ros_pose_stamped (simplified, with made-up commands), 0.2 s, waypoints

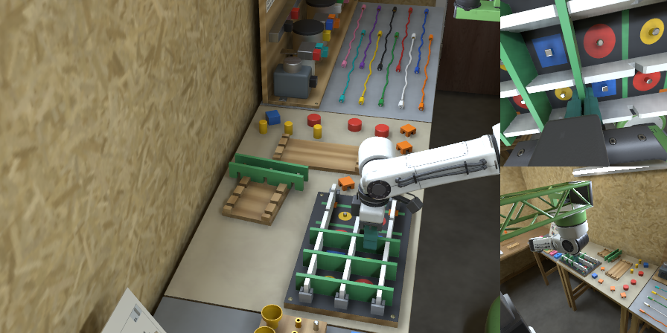R 576 374 49, 0 0 -100, 2 -100 0, 8. Base. Camera 474 1520 1081, 25 -77 -59, -96 -28 -4
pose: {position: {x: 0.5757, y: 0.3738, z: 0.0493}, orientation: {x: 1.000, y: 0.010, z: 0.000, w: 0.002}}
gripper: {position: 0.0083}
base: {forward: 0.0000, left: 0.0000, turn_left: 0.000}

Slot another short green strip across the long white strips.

pose: {position: {x: 0.5757, y: 0.3739, z: 0.0499}, orientation: {x: 1.000, y: 0.011, z: 0.000, w: 0.002}}
gripper: {position: 0.0224}
base: {forward: 0.0000, left: -0.0001, turn_left: 0.000}
